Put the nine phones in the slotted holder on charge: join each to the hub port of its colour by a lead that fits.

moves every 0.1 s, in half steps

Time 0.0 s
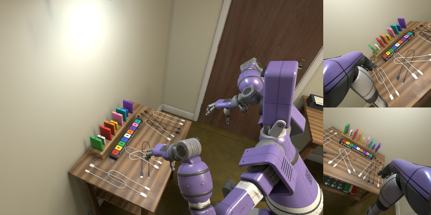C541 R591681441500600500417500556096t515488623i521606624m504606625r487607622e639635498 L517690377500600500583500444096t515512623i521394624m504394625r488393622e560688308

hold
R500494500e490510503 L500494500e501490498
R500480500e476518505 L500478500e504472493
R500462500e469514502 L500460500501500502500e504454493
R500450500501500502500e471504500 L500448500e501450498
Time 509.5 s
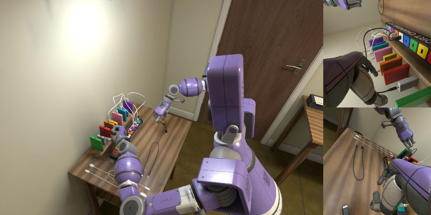C541 R519732479497600498433497426010t517530606i518565608m506543574r490540566e606669501 L447717435415537536461500408031t515487624i515425625m506457574r490460566e493693324

L496502501t500490500i500512500
Lt500491500i500512500
L499502502t500491500i500505500
L496502501t500490500i500505500
L494502502t500499499i500504499
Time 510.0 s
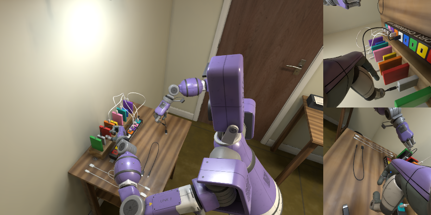C541 R519732479498600498433497426010t517530606i518565608m506543574r490540566e606669501 L446717436415537536461500408011t515473625i515437626m507457574r490460566e493693324

L493502504t500495499i501509498m500500498r500500499
L489504505t500496500i500501500m499500500r500500501
L487506506t500497501i500498501m500500501
L486506508r500500501
L482508509t500495499i500504499m500500499r500500499
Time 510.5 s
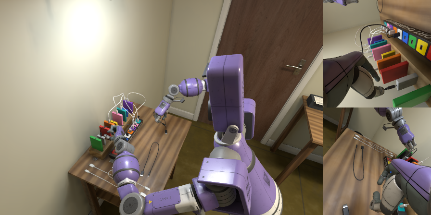C541 R519732479498600498433497426010t517530606i518565608m506543574r490540566e606669501 L443719437415538536461500408007t515470625i516439626m506457574r490460566e493692326

L478508510t500498500i500499500m499500500r500500499
L476510511m499500500
L476510511m500500501
L478508510
L478508510
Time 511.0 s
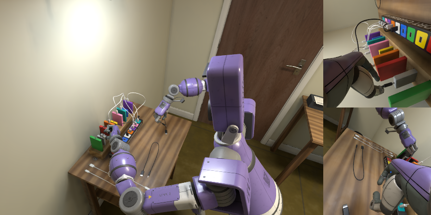C541 R519732479498600498433497426010t517530606i518565608m506543574r490540566e606669501 L437721440415538536461500408006t515468625i516438625m506457575r490460566e492691331

L482508509
L483506507
L487504506
L491504505
L495504504
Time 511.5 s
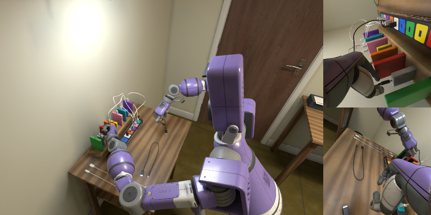C541 R519732479498600498433497426010t517530606i518565608m506543574r490540566e606669501 L434722441415538536461500408006t515468625i516438625m506457575r490460566e491689334

hold
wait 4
Lt500496500i500503500
Lt500493500i500505500
Li500505500
Lt500494500i500505500
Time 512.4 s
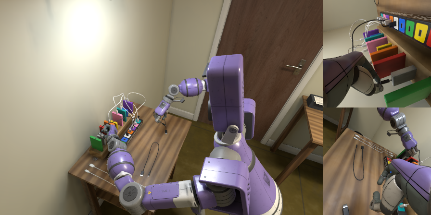C541 R519732479498600498433497426010t517530606i518565608m506543574r490540566e606669501 L433722442415537536461500408000t515463625i516442626m506457575r490460566e491689334

Lt500497500i501505500
Lt501493498i501506498m500500499
Lt501488496i502511496m500500497r500500497
hold
Lm500500497r500500497
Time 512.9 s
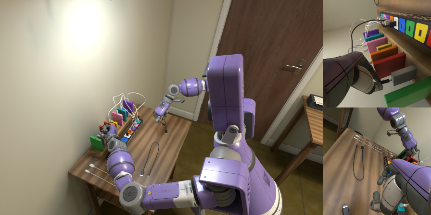C541 R519732479497600498433497426010t517530606i518565608m506543574r490540566e606669501 L433722442415537536461500408000t515460625i516444626m506456572r490460563e491689334

Lm500500497r500500497
Lm500500497
Lm500500497r500500497
hold
Lm500500497r500499498
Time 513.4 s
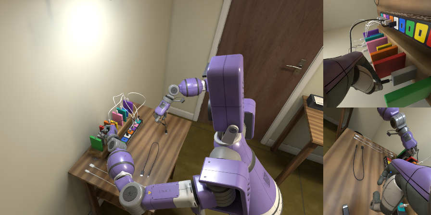C541 R519732479498600498433497426010t517530606i518565608m506543574r490540566e606669501 L433722442415537536461500408000t515460625i516444626m506456568r490460559e491689334

hold
Lm500500497r500499498
hold
Lt501488496i502512496m500499498r500499499
L499500498t502483494i503517494
L498500499t502481493i503519493r500499499
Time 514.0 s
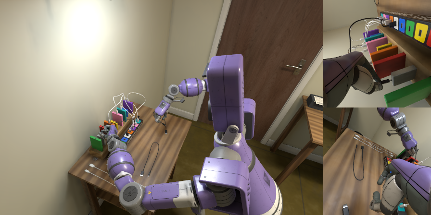C541 R519732479497600498433497426010t517530606i518565608m506543574r490540566e606669501 L433722442415537536461500408000t515460625i516444626m506456564r490458557e491689334

Lm500500499
hold
L498504499
L498506499
L498508499
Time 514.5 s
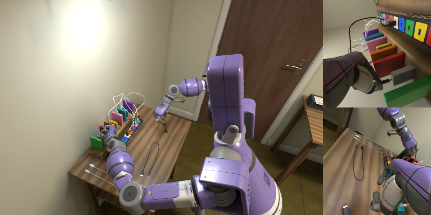C541 R519732479497600498433497426010t517530606i518565608m506543574r490540566e606669501 L433722441415537536461501408000t515460625i516445626m506455563r490457556e491689334

L499510498t503477491i504521491
Lt503473488i505525488
L499510498498498499500t504470486i506528485
Lt505467484i507531483
Lt505464481i507534480
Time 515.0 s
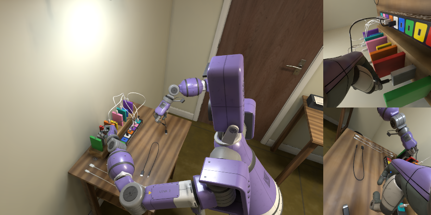C541 R519732479497600498433497426010t517530606i518565608m506543574r490540566e606669501 L433722441414537536461500408000t515459625i516445626m506455563r490457556e491689334

Lt506463480i508535479
hold
hold
hold
hold
L497510497
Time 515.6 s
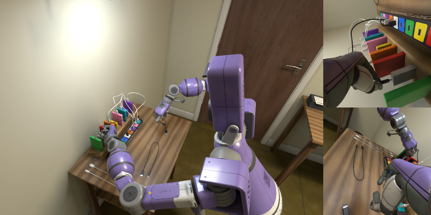C541 R519732479497600498433497426010t517530606i518565608m506543574r490540566e606669501 L433722441414537536461500408000t515459625i516445626m506455563r490457556e491690334

L495512497t507457473i510541472
L495514497t507456471i510543470
L497516497t507456471
L497518497
L497520497t508458473
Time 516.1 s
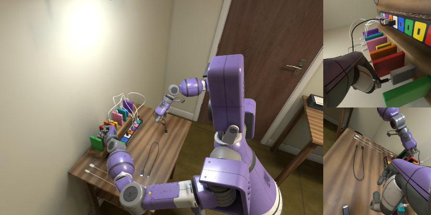C541 R519732479497600498433497426010t517530606i518565608m506543574r490540566e606669501 L433723441414537536461501408000t513454622i516442627m506455563r490457556e491690334

L497520497
Lt508465478i510545472
Lt507470482i509542476
Lt506474486i507538481m500500501r500500501
Lt505479490i506533485
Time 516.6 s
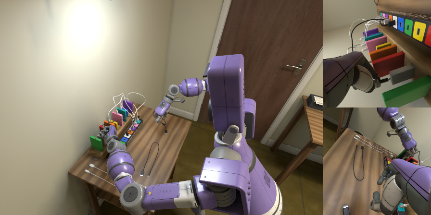C541 R519732479497600498433497426010t517530606i518565608m506543574r490540566e606669501 L433723441414537536461501408000t512453622i515441627m506455564r490457556e491690334

Lt505484493i505528489m500500502r500501502
Lt504488496i504522492m500501503r500501502
Lt504494498i503516495m500501503r500501503
Lt504496499i502513496m500501504r500501503
Lt504494498r500501503
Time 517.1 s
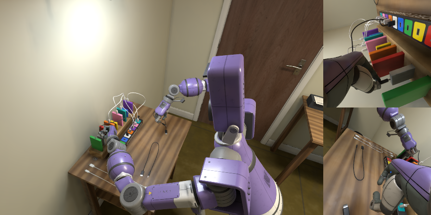C541 R519732479497600498433497426010t517530606i518565608m506543574r490540566e606669501 L433723441414537536461501408000t511457624i516442627m506457568r490459560e491690334

Lt504494498m500500503
L498510499t504498499i501508497m500500502r500500502
L500504500t504505500i500502498m500500503r500500503
L501500502t505509501i500496499m500500504r500500504
L501498502t505509501i500495500m500500502
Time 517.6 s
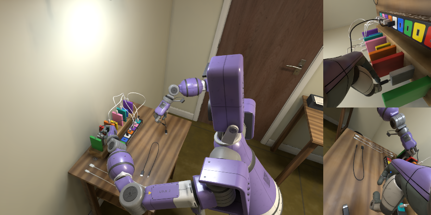C541 R519732479497600498433497426010t517530606i518565608m506543574r490540566e606669501 L433723441414538535462500408000t513464624i516442625m506457573r490459565e491690334

Lt504508501i499494500m500500502
Lt501503500i499498500
hold
Lt500499500
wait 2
L501498502
L501496504t499496500i500503500
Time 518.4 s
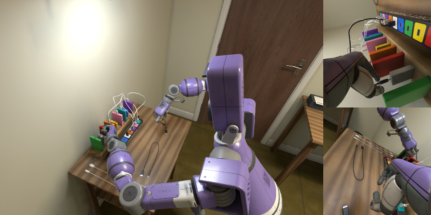C541 R519732479497600498433497426010t517530606i518565608m506543574r490540566e606669501 L433723441414538535462500408005t515468625i515439625m506457574r490459566e491689335

Lt500494500i501505500
Lt500494500i501505500
Lt500494500i501505500
Lt500494500i501505500
Lt500493498i500506498
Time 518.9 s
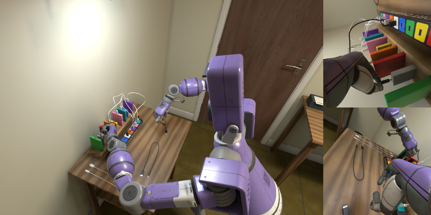C541 R519732479497600498433497426010t517530606i518565608m506543574r490540566e606669501 L433722442415538536462500408000t515462625i516444626m506457574r490459566e491689335

Lt501485495i502514495m500500497r500500498
Lt502484494i503516494r500500497
Lm500500497
Lm500500497r500500497
Lt501482493i502518493m500500497r500500497
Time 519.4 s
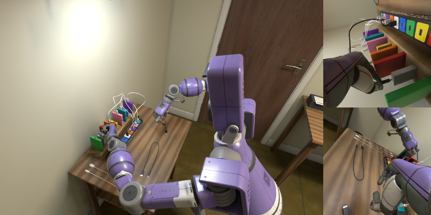C541 R519732479497600498433497426010t517530606i518565608m506543574r490540566e606669501 L433722442414538536462500408000t516460625i518445626m506457571r490459563e491689335

Lt501479491i502521491m500500497
Lt502476490i502523489m500500497r500500497
Lt502474488i502526487m500500497
Lt502481493i502519493m500500497r500499497
Lt502485495i502515495m500500497
